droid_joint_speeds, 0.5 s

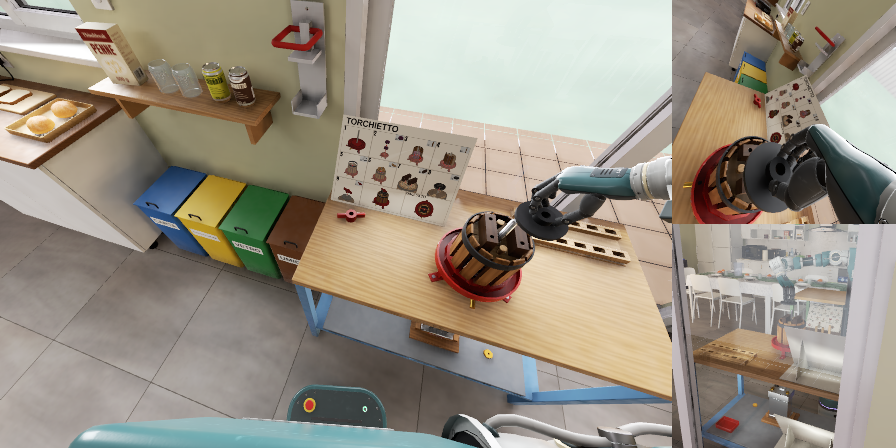R joints 11 80 -4 92 108 -69 -47, 478 -420 319, 3 3 -100, 70 72 4, 27, tips 16 25 124, 22 68 126, 4 66 125, -12 60 122, -28 62 109. Torso joints 793. Base. Camera 125 -3 744, 58 4 -81, 6 -100 0

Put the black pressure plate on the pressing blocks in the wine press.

[0.21, -0.17, -0.18, 0.01, -0.19, -0.01, 0.09, 0.87, -0.003, 0.000, 0.000, 0.000, 0.000, 0.000, 0.000, 0.000, 0.000, 0.000, 0.000, 0.000, 0.000, 0.000, 0.000, -0.001, 0.000, 0.000, 0.000]
